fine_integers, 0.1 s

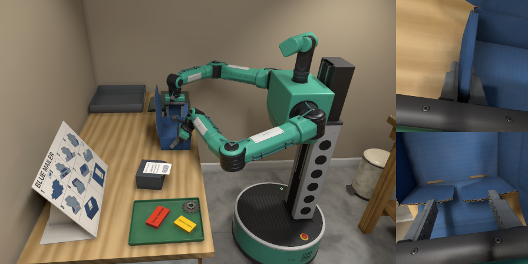R 664 -206 83, 2 1 -100, 100 3 2, 71. L 679 35 32, 58 -2 -82, -3 -100 0, 10. Base. Camera 662 1304 880, -8 -85 -52, -100 8 2
66400,-20610,8320,21819,22462,265,7071,67936,3467,3172,29821,-445,9475,972,0,0,0

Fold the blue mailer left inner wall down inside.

66472,-20706,7110,21925,22519,-9,7118,68131,3825,1299,29908,-461,9476,891,-1,5,-3
